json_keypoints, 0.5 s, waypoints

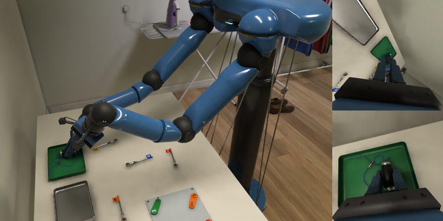R 790 -39 23, 57 -2 -82, -3 -100 0, 31. L 734 175 223, 44 -47 -77, 53 -56 64, 16. Base. Camera 691 1040 888, -27 -79 -55, -95 33 -1
{"right": {"points": [720.7, -37.1, 121.4, 790.2, -13.8, 23.0, 788.9, -64.4, 23.1]}, "left": {"points": [681.0, 231.1, 314.8, 743.3, 165.0, 234.3, 724.4, 185.1, 211.2]}, "base": [0.0, 0.0, 0.000]}

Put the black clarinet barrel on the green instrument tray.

{"right": {"points": [720.6, -37.2, 121.4, 790.5, -2.3, 23.2, 788.6, -75.9, 23.3]}, "left": {"points": [681.1, 231.0, 314.9, 743.4, 164.9, 234.4, 724.5, 185.0, 211.3]}, "base": [0.0, 0.1, 0.000]}
